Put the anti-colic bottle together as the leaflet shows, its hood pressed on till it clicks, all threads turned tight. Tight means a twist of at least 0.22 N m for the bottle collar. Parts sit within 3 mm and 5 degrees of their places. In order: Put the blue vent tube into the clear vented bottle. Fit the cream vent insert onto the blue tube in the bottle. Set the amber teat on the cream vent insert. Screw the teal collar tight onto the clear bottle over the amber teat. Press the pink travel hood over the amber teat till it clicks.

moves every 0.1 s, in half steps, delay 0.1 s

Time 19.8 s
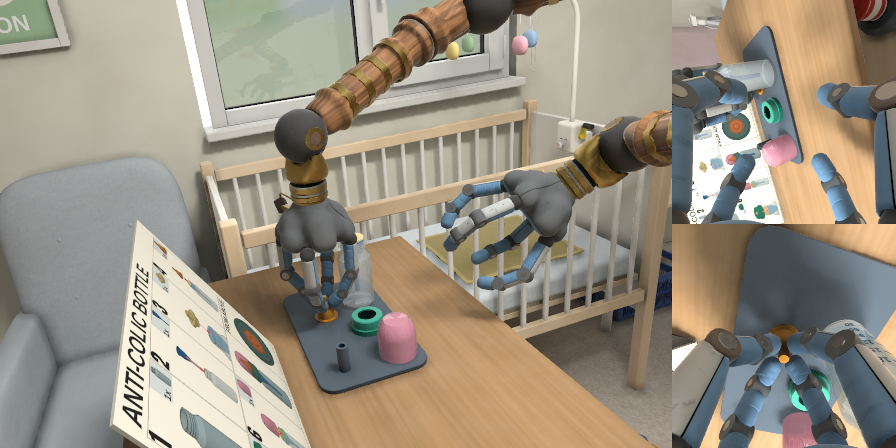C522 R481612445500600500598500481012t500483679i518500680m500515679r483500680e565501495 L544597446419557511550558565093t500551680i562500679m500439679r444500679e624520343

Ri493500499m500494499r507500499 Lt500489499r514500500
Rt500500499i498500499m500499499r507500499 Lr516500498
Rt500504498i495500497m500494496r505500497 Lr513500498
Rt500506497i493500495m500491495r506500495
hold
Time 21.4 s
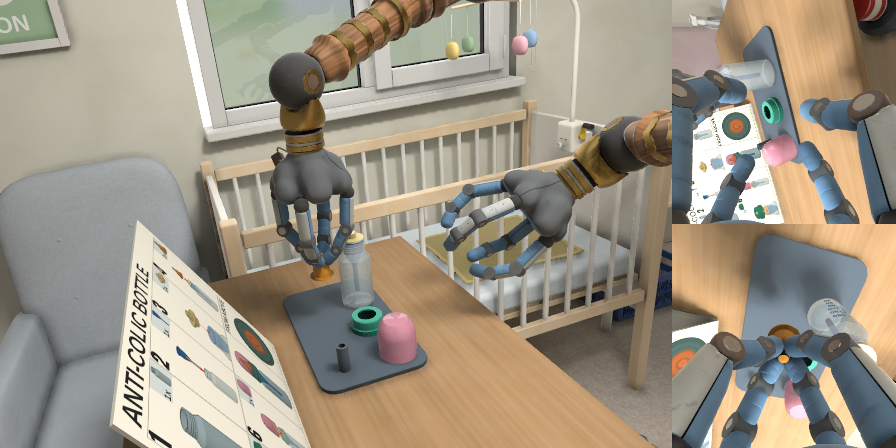C522 R482589445499600500597501477007t500485679i514500679m500512679r487500679e566487502 L544597446419557511550558565077t500535679i562500679m500438679r465500679e624520343

R539416521500506498500e519450536
R550450528e523466541
R554484532500504500500
R541506525
R526516515500502498500
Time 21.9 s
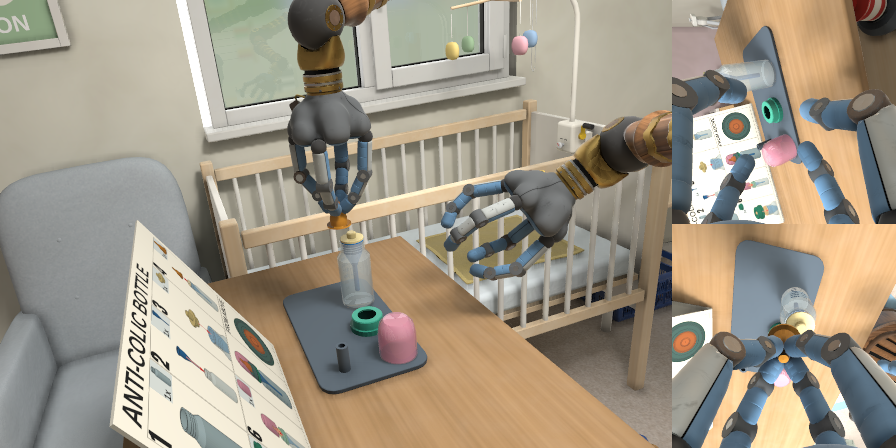C522 R493572452499600500596501473007t500485679i514500679m500512679r487500679e573473515 L544597446419557511550558565077t500535679i562500679m500438679r465500679e624520343

R513512505
R506502499
hold
hold
hold
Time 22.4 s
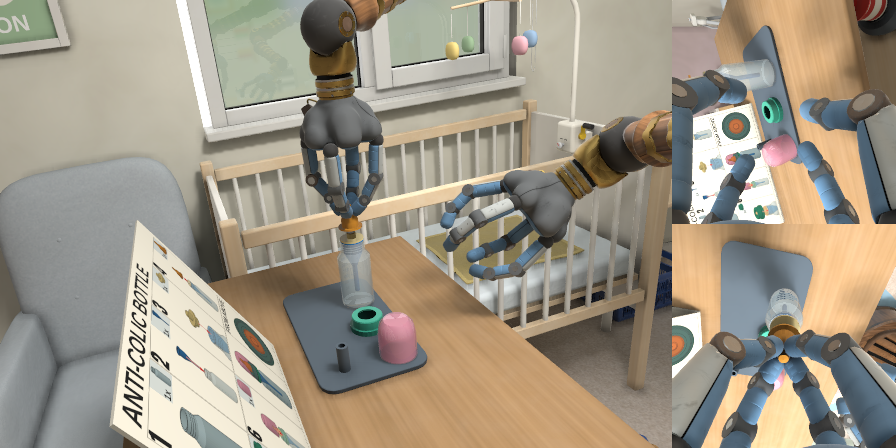C522 R496574454500600500596500472007t500485679i514500679m500512679r487500679e574474518 L544597446419557511550558565077t500535679i562500679m500438679r465500679e624520343

hold
R500504502500500498500
R500512504498500498500
R500516504
R502514502
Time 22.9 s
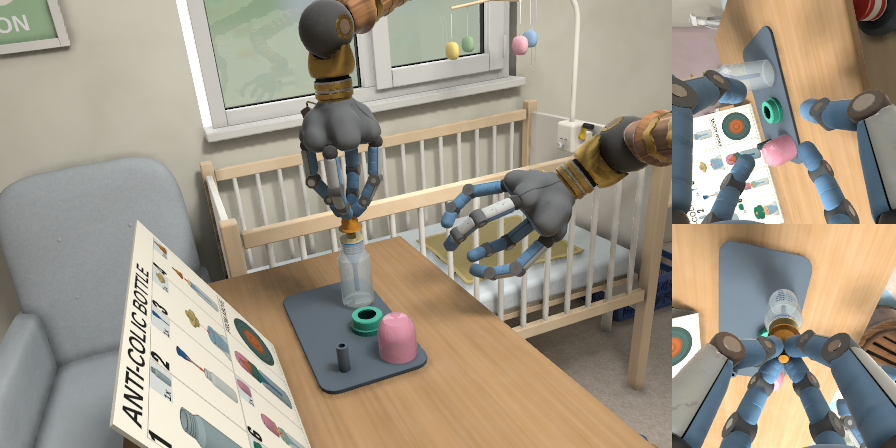C522 R495576454501600499596499472007t500485679i514500679m500512679r487500679e574476518 L544597446419557511550558565077t500535679i562500679m500438679r465500679e624520343

R504510500
R504508498
hold
hold
hold
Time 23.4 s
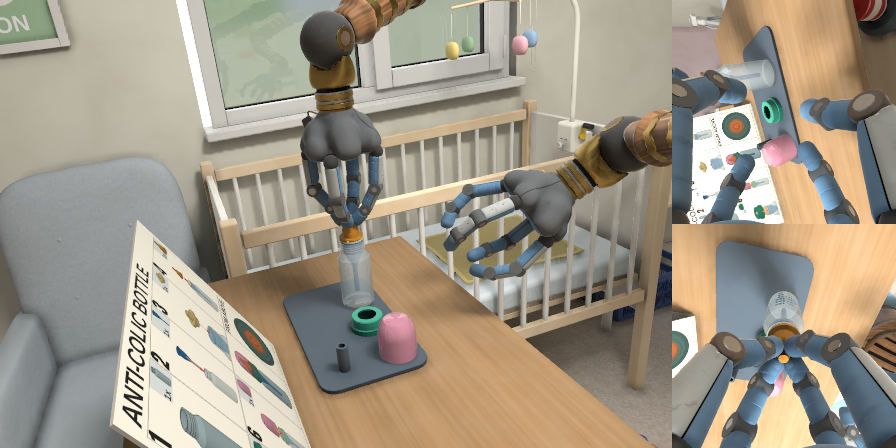C522 R495579454501600499596499472007t500485679i514500679m500512679r487500679e574478518 L544597446419557511550558565077t500535679i562500679m500438679r465500679e624520343

R502498500t500504498i495500498m500494497r505500498
R502500500500498500500t500501499i498500499m500498499r502500499
R504500500t500499500i501500500m500501500r499500500
R504498500500502500500t500499500i501500500m500501500
Rt500498500i502500500m500502500r498500500
Rt500498500i502500500m500502500r497500500
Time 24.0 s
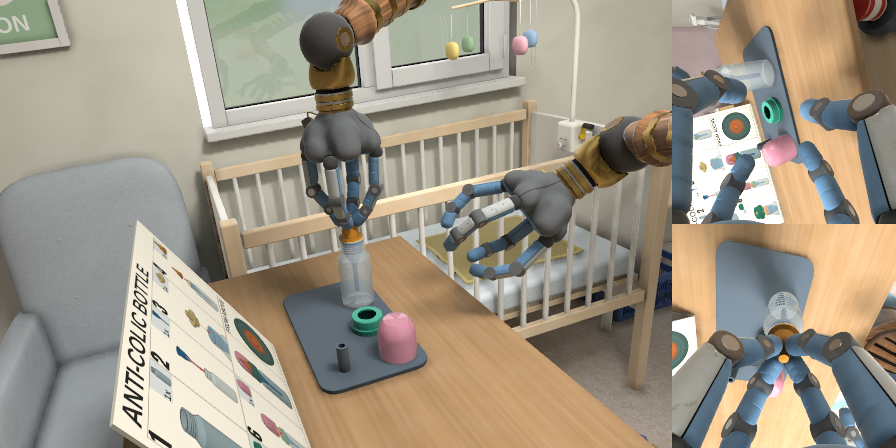C522 R495579455501600499596499472011t500484679i516500679m500514680r485500679e574478518 L544597446419557511550558565077t500535679i562500679m500438679r465500679e624520343

R504494500t500495500i505500500m500507500r494500500e497498494
R504488498t500490500i510500500m500512500r489500500e495492491
R503468496t500486500i515500500m500516500r485500500
R505454489500502500500t500484500i518500500m500518500r482500500
R509470461500504500500t500484500i518500500m500518500r482500500
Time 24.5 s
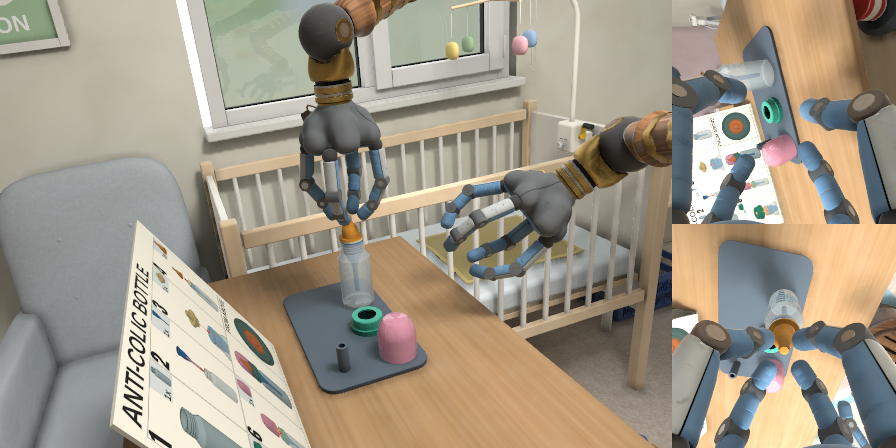C522 R495575454501600499596499471037t500470679i528500679m500527679r473500679e574476517 L544597446419557511550558565077t500535679i562500679m500438679r465500679e624520343

R514496430502504500500i512500500e475504457
R514526418502504500500e469518447
R513550422500506502500e469532447
R512574448500506502500e477546459
R509586475500504500500e484558470 Le500502502
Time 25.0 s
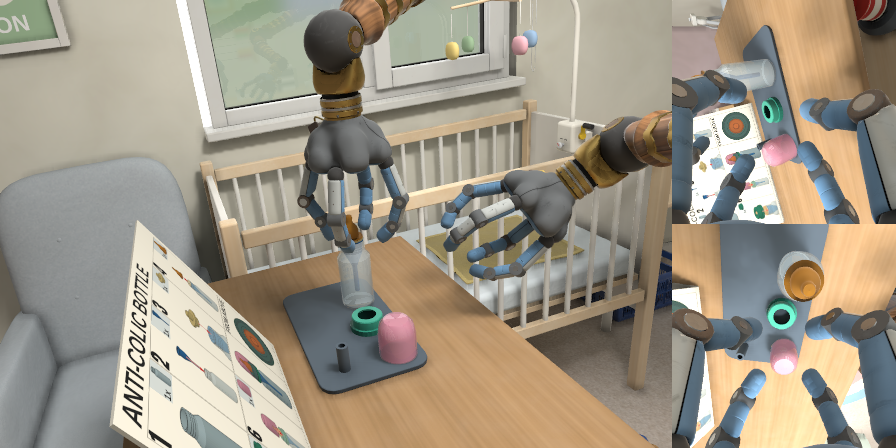C522 R498581435500600500594500467066t500457679i543500679m500542679r458500679e569477508 L544597446419557511550558565077t500535679i562500679m500438679r465500679e624520343

R505588491500504500500e489562475
R504582498500504502500e494558481
R504570500500504502500e498550486
R504558500500504502500e496540482
R502544500
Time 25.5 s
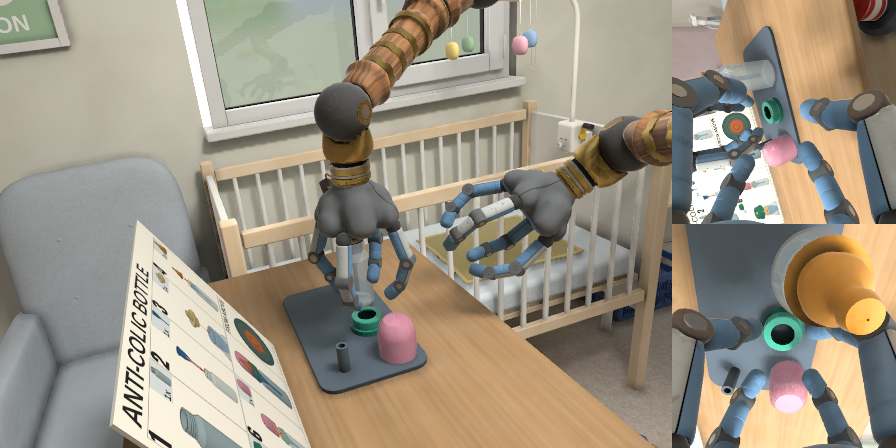C522 R499604434501600500593499463066t500457679i543500679m500543679r457500679e566491502 L544597446419557511550558565077t500535679i562500679m500438679r465500679e624520343

R504528500
R504514500
hold
R502496500
hold
hold
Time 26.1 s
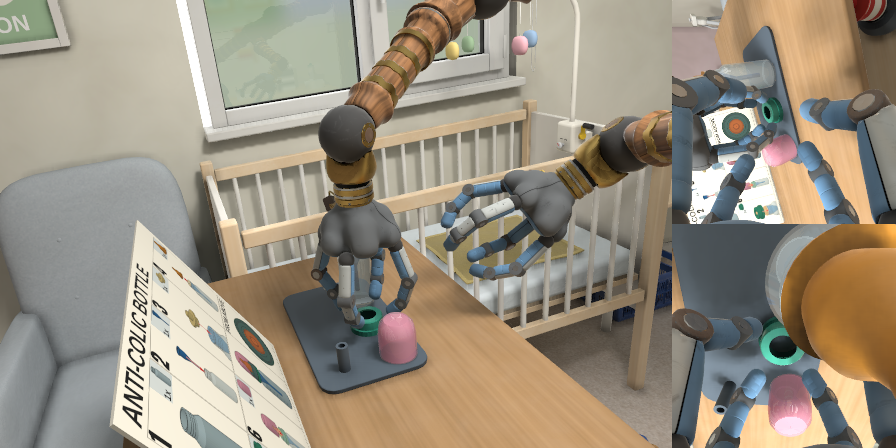C522 R499610434500600500593500462066t500457679i543500679m500543679r457500679e566495501 L544597446419557511550558565077t500535679i562500679m500438679r465500679e624520343

hold
R502510500t500506500i495500500m500494500r505500500
R504522498
R504522498t500506500i495500500m500494500r505500500
R502514498t500506500i495500500m500494500r505500500
Rt500506500i495500500m500494500r505500500
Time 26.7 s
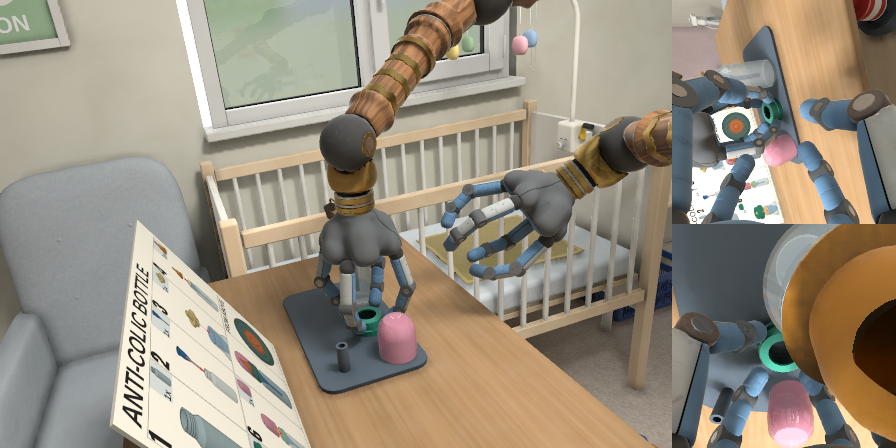C522 R499614434500600500593500462054t500463679i538500679m500537679r462500679e566498500 L544597446419557511550558565077t500535679i562500679m500438679r465500679e624520343

R504498500t500506500i495500500m500494500r505500500
Rt500501499i498500500m500498499r505500500
Rt500500499i500500499r506500500
Rt500506498i494500498m500492497r504500498
Rt500508498i491500497m500490497r505500497
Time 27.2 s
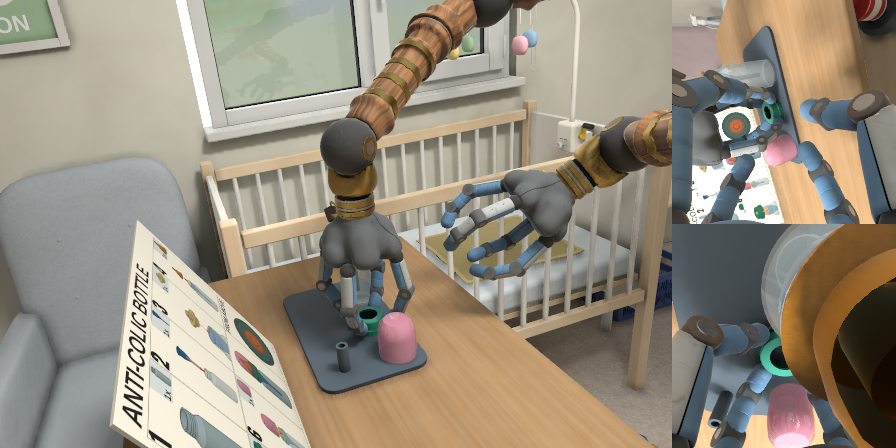C522 R499615434500600500593500462049t500466680i536500679m500534680r468500680e566499500 L544597446419557511550558565077t500535679i562500679m500438679r465500679e624520343

R502494500t500510496i488500495m500486495r509500495
R504472500t500518491i476500488m500474487r522500488
R504446500t500528485i463500479m500461477r535500479e499472506
R502422500t500531482i458500474m500455471r540499475e499454508
R502408500e499454508
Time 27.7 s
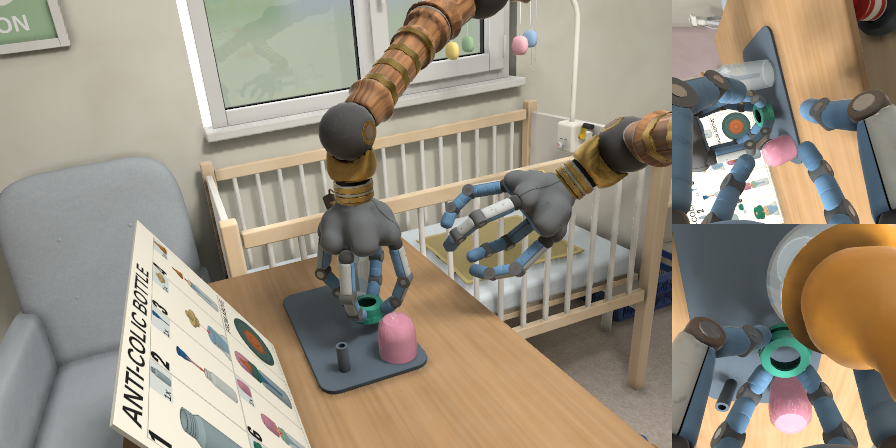C522 R499607434500600500593500462044t500469679i533500678m501533679r469501678e566495501 L544597446419557511550558565077t500535679i562500679m500438679r465500679e624520343

R504414500500492500500m499456472e501458508
R504432498498482498500e500470504
R502450500500474498500
R502462500500468500500
R502464500500466500500
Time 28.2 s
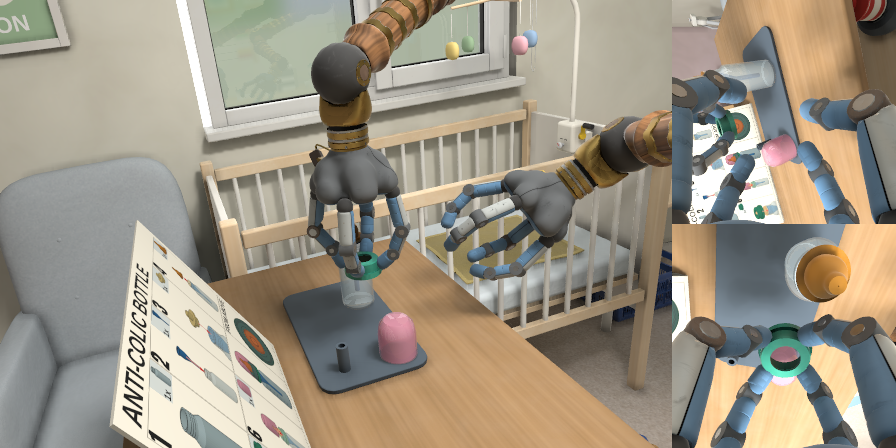C522 R499588434500600500597500477044t500469679i533500678m501533679r469501678e567483505 L544597446419557511550558565077t500535679i562500679m500438679r465500679e624520343

R504466500500466500500
R504466498500466500500e497488494
R504466500500466500500e497486494
R504464500500464500500e500488498
R504466500500466500500
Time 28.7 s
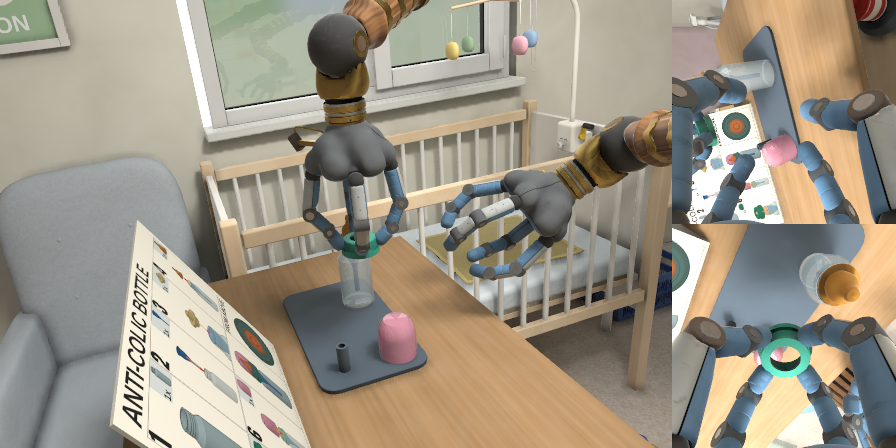C522 R499580434500600500599500511044t500469679i533500678m501533679r469501678e568478506 L544597446419557511550558565077t500535679i562500679m500438679r465500679e624520343

R502466502500466500500
R501466506500466500500
R500470514500466500500i459501475
R501476522500468500500e503494506
R499484538500474500500e505494511
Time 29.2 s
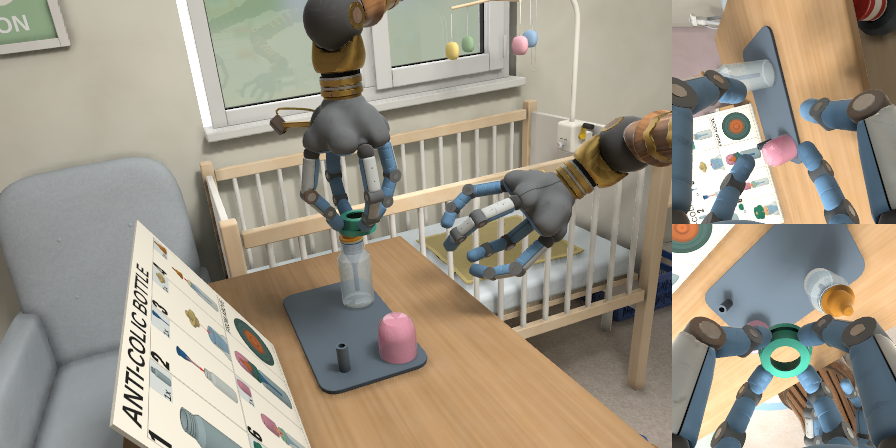C522 R498571436500600499590500544044t500469679i533500678m500533679r469501678e569475509 L544597446419557511550558565077t500535679i562500679m500438679r465500679e624520343

R494490553500482500500
R493498561
R495504559
R498504547e508508515
R500502530e505500507
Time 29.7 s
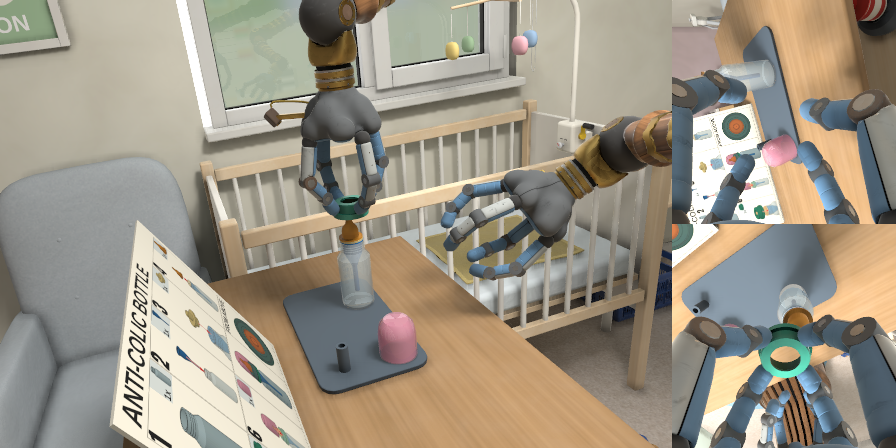C522 R496571451500600499585500553044t500469679i533500678m500533679r469501678e574475517 L544597446419557511550558565077t500535679i562500679m500438679r465500679e624520343

R502500516e500502500
Re495508495
R502496498
hold
R502498500 L500500500
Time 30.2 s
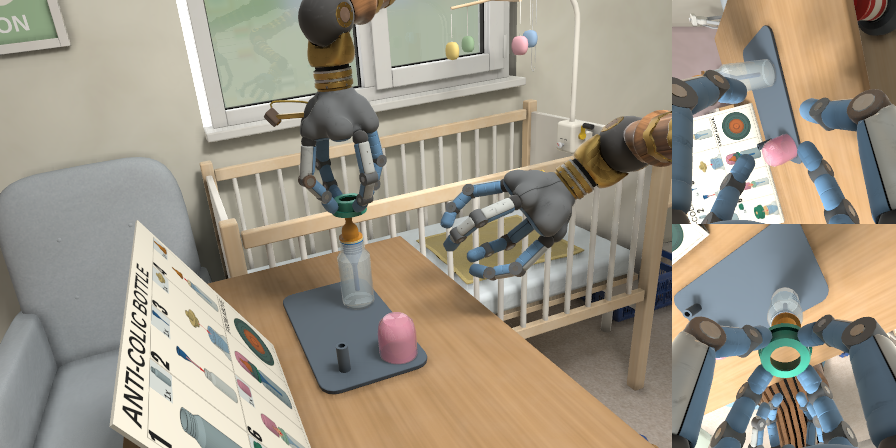C522 R496571454500600499585500553044t500469679i533500678m500533679r469501678e575474518 L544597446419557511550558565077t500535679i562500679m500438679r465500679e624520343

R500506500502500502500i459501474r538498476 L482506504
R500514500 L461516509e498502532
R500522500 L441524511e499504542
R500528500 L427528515e502510552
R502528500 L421532516e504514566
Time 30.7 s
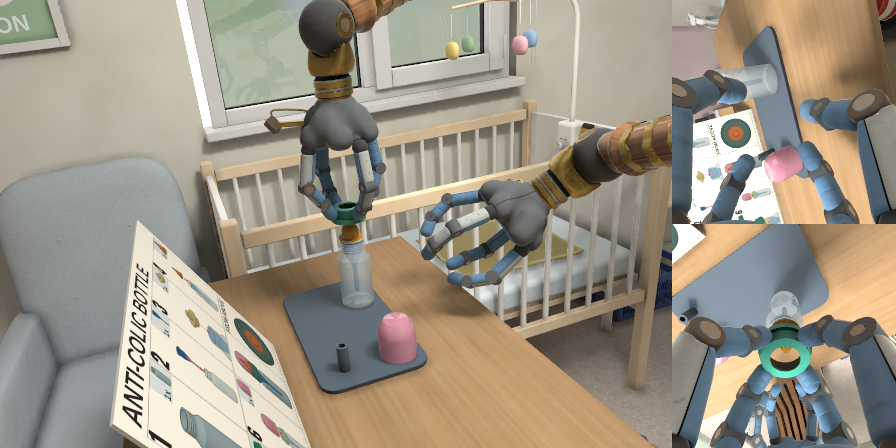C522 R495575454500600500585500553044t500469679i533500678m500533679r469500678e574476518 L533602448419557511550558565077t500535679i562500679m500438679r465500679e624521349

R504524500 L419530516e507514574
R504518500 L423526513500502500500e510514579
R504514500 L429520513e514514583
R504506500 L439514511e516512583
L451510508
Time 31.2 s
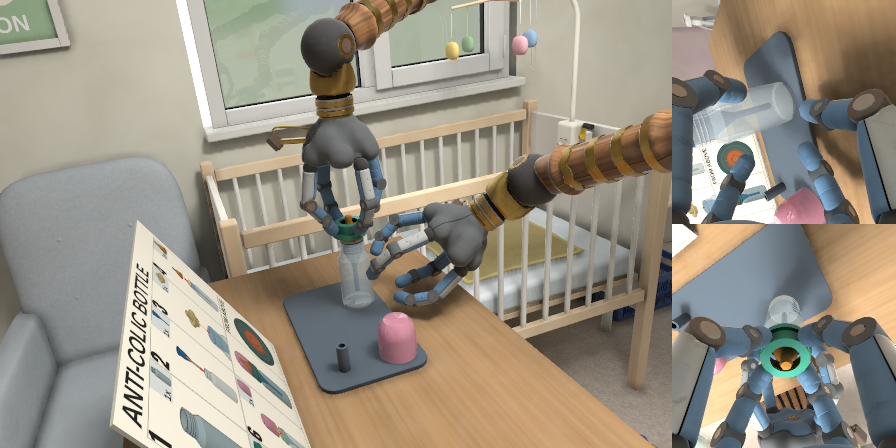C522 R495582454500600500585500553044t500469679i533500678m500533679r469500678e574480517 L510610453419558511550558564077t500535679i562500679m500438679r465500679e626524368

L462502505
L476498503
L490498499
hold
hold
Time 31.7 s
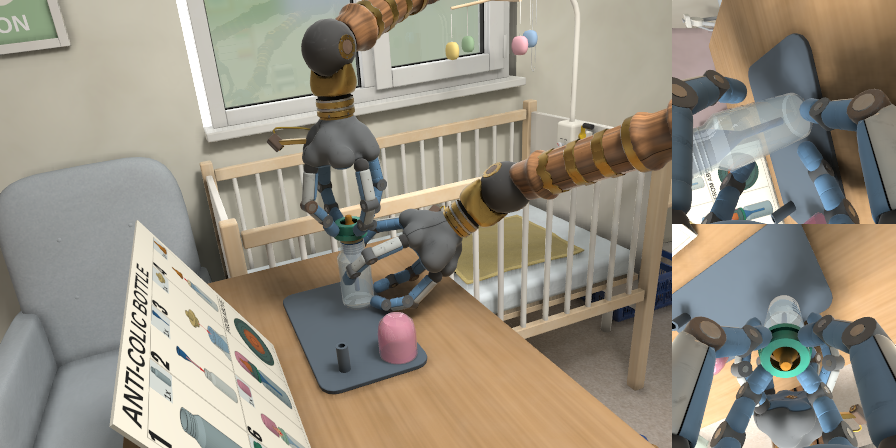C522 R495582454500600500585500553044t500469679i533500678m500533679r469500678e574480517 L502612454419558511550558564077t500535679i562500679m500438679r465500679e629526381

L506496499
hold
hold
L506496499
hold
hold
L506496497
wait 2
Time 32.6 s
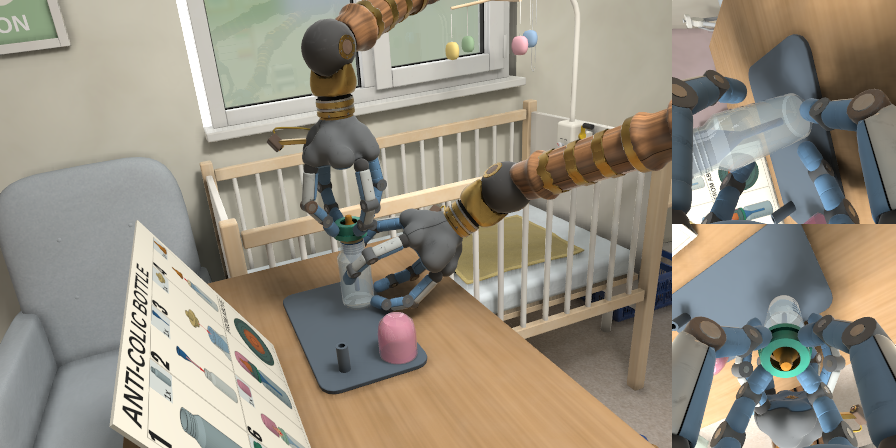C522 R495582454500600500585500553044t500469679i533500678m500533679r469500678e574480517 L502612454419558511550558564077t500535679i562500679m500438679r465500679e629526381

R504498500
R504500500
R504502500
R504502500
R504502500
hold
